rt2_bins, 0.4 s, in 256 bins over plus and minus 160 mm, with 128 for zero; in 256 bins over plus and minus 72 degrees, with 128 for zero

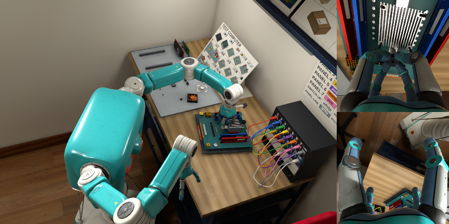R 367 -176 241, 0 -1 -100, -24 97 -1, 126, tips 0 -73 123, 72 0 123, 0 72 123, -72 0 123. L 535 302 92, -1 0 -100, 95 -32 -1, 14, tips 0 13 123, 13 0 122, 0 -14 122, -14 0 123. Base. Camera 388 -826 1326, -9 67 -73, 98 19 5

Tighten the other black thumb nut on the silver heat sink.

0 128 128 128 128 128 128 0 128 128 128 128 128 128 128 128 128 128 128 128 128 128 128 128 128 115 254 128 128 128 128 128 128 128 128 128 128 128 128 128 128 128
